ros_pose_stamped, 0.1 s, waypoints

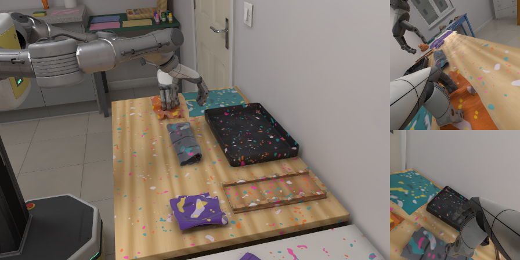R 702 -240 944, -4 7 -100, 100 1 -4, 59, tips 12 13 134, 25 89 136, 6 89 136, -11 89 131. L 645 29 816, -2 -1 -100, -1 100 -1, 49, tips 14 -21 133, 24 -84 135, 6 -88 135, -11 -84 131. Base. Camera 528 -1284 1427, 16 86 -49, 98 -20 -4
right_pose: {position: {x: 0.7019, y: -0.2402, z: 0.9438}, orientation: {x: -0.703, y: -0.710, z: -0.012, w: 0.038}}
right_gripper: {position: 0.0592}
right_thumb: {thumb_x: 0.0124, thumb_y: 0.0133, thumb_z: 0.1343}
right_index: {index_x: 0.0249, index_y: 0.0885, index_z: 0.1357}
right_middle: {middle_x: 0.0062, middle_y: 0.0888, middle_z: 0.1357}
right_ring: {ring_x: -0.0115, ring_y: 0.0893, ring_z: 0.1314}
left_pose: {position: {x: 0.6451, y: 0.0291, z: 0.8162}, orientation: {x: 0.006, y: -1.000, z: 0.007, w: 0.008}}
left_gripper: {position: 0.0488}
left_thumb: {thumb_x: 0.0138, thumb_y: -0.0210, thumb_z: 0.1333}
left_index: {index_x: 0.0244, index_y: -0.0843, index_z: 0.1354}
left_middle: {middle_x: 0.0065, middle_y: -0.0878, middle_z: 0.1349}
left_ring: {ring_x: -0.0114, ring_y: -0.0844, ring_z: 0.1313}
base: {forward: 0.0000, left: 0.0000, turn_left: 0.000}

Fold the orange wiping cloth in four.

right_pose: {position: {x: 0.7021, y: -0.2410, z: 0.9438}, orientation: {x: -0.703, y: -0.710, z: -0.007, w: 0.043}}
right_gripper: {position: 0.0594}
right_thumb: {thumb_x: 0.0127, thumb_y: 0.0130, thumb_z: 0.1343}
right_index: {index_x: 0.0249, index_y: 0.0882, index_z: 0.1357}
right_middle: {middle_x: 0.0061, middle_y: 0.0886, middle_z: 0.1357}
right_ring: {ring_x: -0.0114, ring_y: 0.0890, ring_z: 0.1314}
left_pose: {position: {x: 0.6450, y: 0.0306, z: 0.8143}, orientation: {x: 0.009, y: -1.000, z: 0.009, w: 0.011}}
left_gripper: {position: 0.0478}
left_thumb: {thumb_x: 0.0126, thumb_y: -0.0197, thumb_z: 0.1335}
left_index: {index_x: 0.0243, index_y: -0.0844, index_z: 0.1354}
left_middle: {middle_x: 0.0065, middle_y: -0.0866, middle_z: 0.1349}
left_ring: {ring_x: -0.0114, ring_y: -0.0849, ring_z: 0.1313}
base: {forward: 0.0000, left: 0.0006, turn_left: 0.000}
